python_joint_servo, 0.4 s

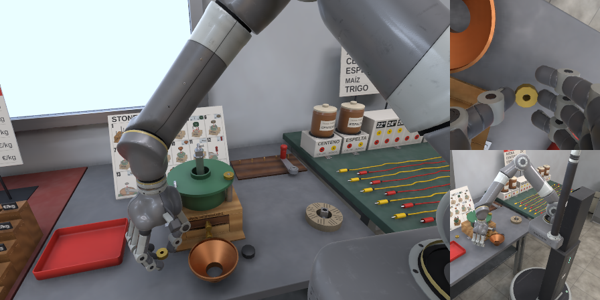R joints -26 41 34 110 -45 44 -48, 365 419 65, -1 3 -100, -44 90 3, 25, tips 0 -23 175, 30 20 177, 0 25 178, -30 20 177. Torso joints 768. Base. Camera -80 323 533, 89 -13 -44, -16 -99 -3
arm.servo_j([-0.445, 0.717, 0.594, 1.921, -0.788, 0.767, -0.830])
arm.gripper.move(0.025)
arm.move_thumb(0.000, -0.023, 0.175)
arm.move_index(0.030, 0.020, 0.177)
arm.move_middle(0.000, 0.025, 0.178)
arm.move_ring(-0.030, 0.020, 0.177)
torso.move(0.768)
base.move(0.000, 0.000, 0.000)

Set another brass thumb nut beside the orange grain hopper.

arm.servo_j([-0.499, 0.787, 0.541, 1.928, -0.835, 0.669, -0.767])
arm.gripper.move(0.010)
arm.move_thumb(0.000, -0.021, 0.174)
arm.move_middle(0.000, 0.021, 0.177)
